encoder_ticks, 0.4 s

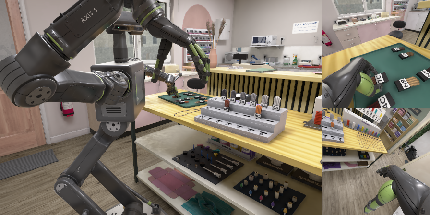R joints 54 108 -7 114 111 -93 20, 287 -422 352, 0 0 -100, 100 0 0, 96, tips 15 -12 123, 21 106 124, 4 106 125, -13 107 122, -28 104 102. L joints 73 112 -97 104 37 -64 145, 251 734 41, 45 28 -85, 48 -88 -3, 15, tips 15 -25 124, 15 -66 125, 7 -43 68, -9 -40 61, -20 -39 55. Torso joints 390. Base. Camera 297 -912 421, -10 95 -28, 99 10 -2
2664,3282,1968,3340,3306,994,2277,96,15,-12,123,21,106,124,4,106,125,-13,107,122,-28,104,102,2879,3325,940,3230,2465,1320,3695,15,15,-25,124,15,-66,125,7,-43,68,-9,-40,61,-20,-39,55,390,0,0,2048

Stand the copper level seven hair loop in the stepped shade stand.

2664,3282,1968,3340,3306,994,2277,96,15,-12,123,21,106,124,4,106,125,-13,107,122,-28,104,102,2847,3333,1024,3363,2383,1224,3595,0,15,-36,121,16,-56,122,7,-43,64,-9,-41,57,-21,-40,52,390,0,0,2048
